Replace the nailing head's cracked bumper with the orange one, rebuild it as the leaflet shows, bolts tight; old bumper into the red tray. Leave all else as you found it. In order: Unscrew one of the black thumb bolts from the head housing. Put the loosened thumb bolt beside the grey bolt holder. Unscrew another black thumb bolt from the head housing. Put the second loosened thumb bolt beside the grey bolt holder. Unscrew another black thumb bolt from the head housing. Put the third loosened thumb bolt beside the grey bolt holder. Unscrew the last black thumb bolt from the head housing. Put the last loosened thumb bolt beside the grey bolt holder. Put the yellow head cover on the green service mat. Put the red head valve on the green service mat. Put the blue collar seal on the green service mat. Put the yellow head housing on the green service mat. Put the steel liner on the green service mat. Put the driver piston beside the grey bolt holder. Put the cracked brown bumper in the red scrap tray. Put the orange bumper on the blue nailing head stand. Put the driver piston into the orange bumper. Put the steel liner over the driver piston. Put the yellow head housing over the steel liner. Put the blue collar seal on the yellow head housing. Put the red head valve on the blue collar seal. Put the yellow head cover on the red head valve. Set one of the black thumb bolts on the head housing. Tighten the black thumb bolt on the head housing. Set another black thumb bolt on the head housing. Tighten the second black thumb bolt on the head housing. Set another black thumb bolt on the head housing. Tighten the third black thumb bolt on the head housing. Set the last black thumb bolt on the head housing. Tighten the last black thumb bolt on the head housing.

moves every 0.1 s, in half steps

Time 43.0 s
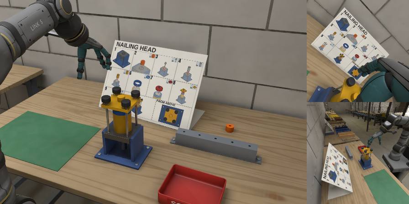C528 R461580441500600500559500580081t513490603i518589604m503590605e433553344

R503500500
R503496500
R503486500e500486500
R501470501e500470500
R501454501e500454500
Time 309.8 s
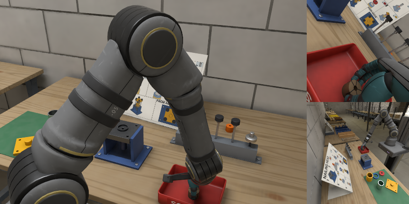C528 R533649394500600500516500599025t512519604i520557605m505557605e502532351

R500480500t500498500i500503500m500503500
R500470500t500494500i500507500m500507500
R500466500t500495500
R500474500
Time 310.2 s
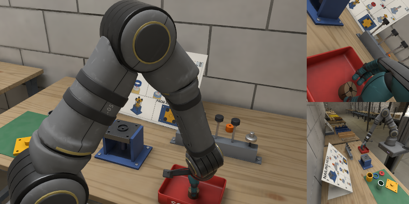C528 R533645394500600500516500599036t512515604i520563605m505563605e499529349

hold
Rm501501500
hold
hold
R501480502t500498500i500502500m500501500
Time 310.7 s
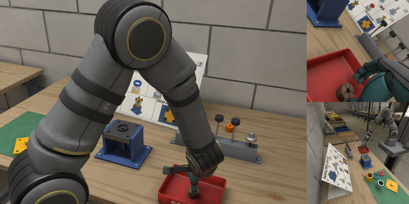C528 R533643394500600500516500599039t512514604i520565605m506565605e498528349

R503458505
R512434523500504500500m500501500
R523422544500508500500
R537422571500512500500
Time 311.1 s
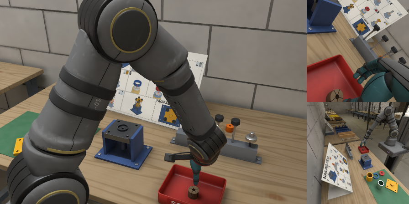C528 R535634397500600500518500598042t512512604i520567605m506566605e493525347

R548430588500516500500
R553438596500518500500
R554442601501520502500
R555444603500520500500
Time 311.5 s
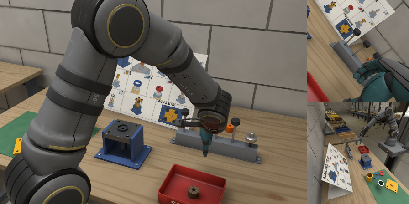C528 R544622413500600500527500596042t512512604i520567605m506566605e491525352

R556446604500520500500
R556452604500520500500
R555458607502520499500
R558464608502522499500
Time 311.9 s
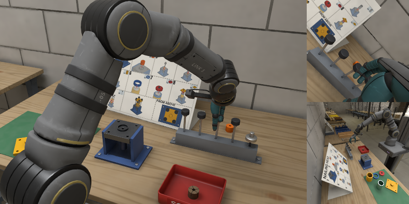C528 R553614430500600499538501592042t512512604i520567605m506566605e492531362

R559470609502522499500
R559476609502522499500
R556480604502520499500
R547484586502516499500
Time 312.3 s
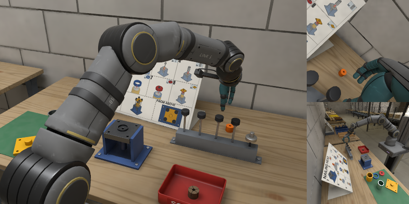C528 R563609449500600499549501587042t512512604i520567605m506566605e495545375

R533490564502512499500
R520494535
R510498515
hold
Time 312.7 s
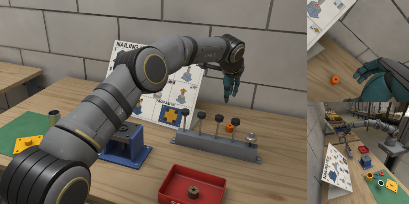C528 R567607458500600499554500584042t512512604i520567605m506566605e499556380

hold
hold
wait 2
B504499500
B517498500
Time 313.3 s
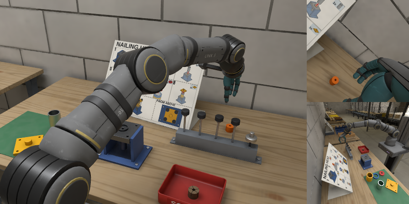C528 R567607458500600500554500584042t512512604i520567605m506566605e500556380

B532496500
B544495500
B545495500
B538496500
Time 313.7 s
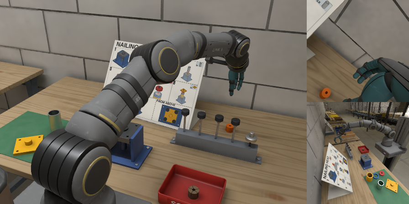C528 R575608472500600500554500584042t512512604i520567605m506566605e507556394

B522497500
hold
hold
hold
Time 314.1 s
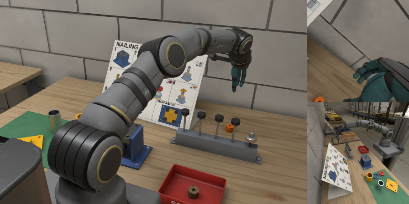C528 R578607477500600500554500584042t512512604i520567605m506566605e510555399

hold
hold
hold
R500502500
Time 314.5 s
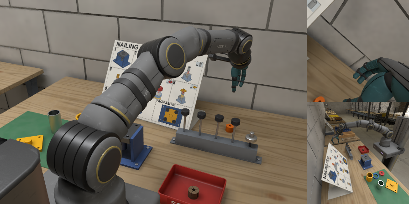C528 R578607477500600500554500584042t512512604i520567605m506566605e510556399

R500514500500496500500
R500534500500492500500
R501562497500486500500
R501588497500480500500
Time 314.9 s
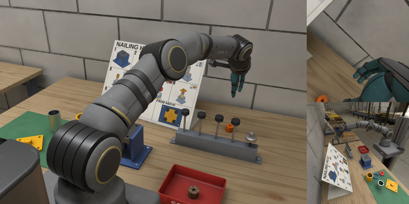C528 R578614477500600500549500587042t512512604i520567605m506566605e511557399

R500604500500476500500
R500610500500474500500
R500610500500474500500
R500604500501476502500
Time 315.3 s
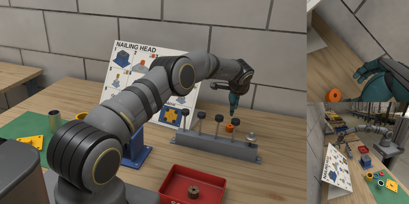C528 R578633477500600499535500594042t512512604i520567605m506566605e516565399

R501586497501480502500
R501562497501486502500
R499534498502492499500
R500514500
